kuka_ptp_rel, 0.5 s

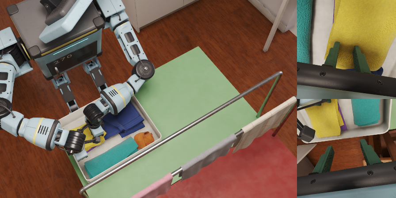R joints 127 26 -113 77 115 -90 -44, 532 -186 983, -25 -6 -97, 97 -1 -25, 59. L joints 87 4 -84 87 66 -82 -10, 435 -88 834, 1 -18 -98, -100 0 -1, 30. Torso joints 443. Base. Camera 1169 -129 2372, -44 21 -87, 50 86 -4

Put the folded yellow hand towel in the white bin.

L: PTP_REL {A1 -0.16, A2 1.20, A3 0.08, A4 1.22, A5 -0.03, A6 -0.06, A7 -0.02}
